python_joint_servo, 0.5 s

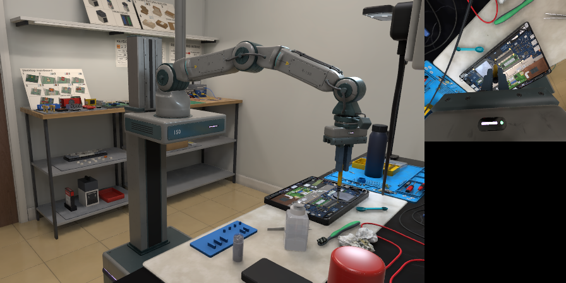R joints -7 72 -5 39 5 68 -145, 775 66 130, 2 1 -100, -53 -85 -2, 10. Torso joints 560. Base. Camera 1150 -848 409, -69 69 -23, 70 71 2
arm.servo_j([-0.118, 1.258, -0.087, 0.675, 0.094, 1.192, -2.526])
arm.gripper.move(0.010)
torso.move(0.560)
base.move(0.000, 0.000, 0.000)

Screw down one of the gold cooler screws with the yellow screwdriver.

arm.servo_j([-0.169, 1.262, -0.256, 0.689, 0.267, 1.199, -1.698])
arm.gripper.move(0.000)
torso.move(0.558)
